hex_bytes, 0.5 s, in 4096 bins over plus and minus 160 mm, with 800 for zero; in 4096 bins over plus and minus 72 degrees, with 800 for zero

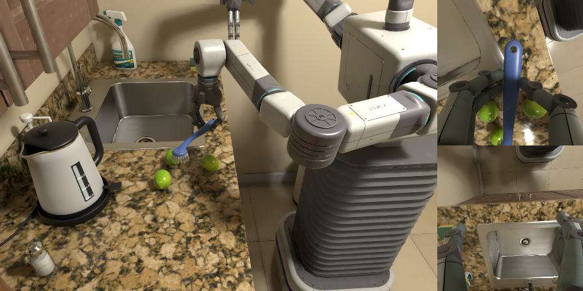R 52 369 1195, 0 100 0, 6 0 -100, 126, tips 0 -75 146, 12 74 147, -12 74 147. L -36 546 829, -5 100 2, 90 5 -43, 19, tips 0 20 145, 12 -16 146, -12 -16 146. Camera 628, 0 60 80, 100 -1 0

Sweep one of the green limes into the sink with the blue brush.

8028057FE80080080000080080080080080080080080080081D81088B7FF7FF806F78800800800800800800800800800
